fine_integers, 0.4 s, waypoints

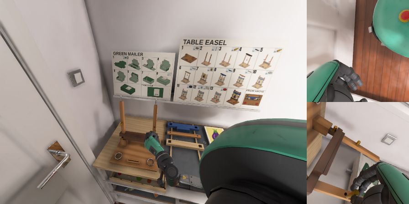R 388 -289 993, 66 -73 -18, 75 62 21, 3, tips 14 38 124, 25 58 125, 6 55 125, -10 43 56, -22 41 51. L 4 360 482, -68 16 -72, -73 -9 67, 25, tips 15 -27 124, 21 -67 126, 4 -66 125, -12 -68 122, -27 -70 109. Base. Head -36 31. Camera 83 -53 1451, 68 -50 -53, -59 -81 1
38842,-28914,99284,8902,15306,-4570,341,1430,3793,12405,2469,5798,12529,597,5471,12501,-976,4255,5592,-2186,4133,5077,402,35992,48200,18649,-18127,-9089,2498,1525,-2665,12426,2091,-6679,12568,416,-6648,12486,-1238,-6758,12165,-2737,-6962,10904,0,0,0,-6268,5417

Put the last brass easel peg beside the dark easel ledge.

40263,-28765,99626,8196,15714,-4531,0,1530,4793,12105,2169,4998,12229,597,5171,12401,-1065,4237,5595,-2153,4134,5079,396,36008,48220,18651,-18130,-9088,2518,1535,-2644,12429,2090,-6667,12488,415,-6578,12491,-1240,-6753,12168,-2733,-7020,10923,0,11,0,-6254,5422
